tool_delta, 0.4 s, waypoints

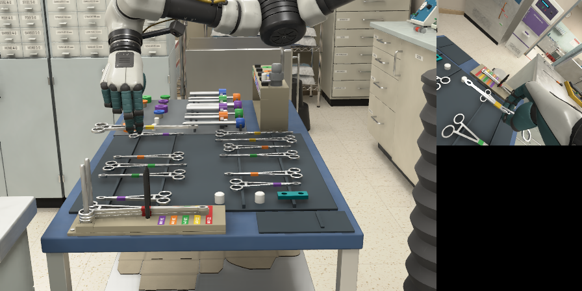R -162 284 1018, 0 100 0, 6 0 -100, 8, tips 15 35 125, 23 58 125, 7 59 126, -10 43 56, -22 42 51. Base. Camera 426, 0 31 95, 100 1 0

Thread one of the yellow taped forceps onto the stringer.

R493618494501501501492t502517494i499494498m499491496r500500500l500500500 B500500500
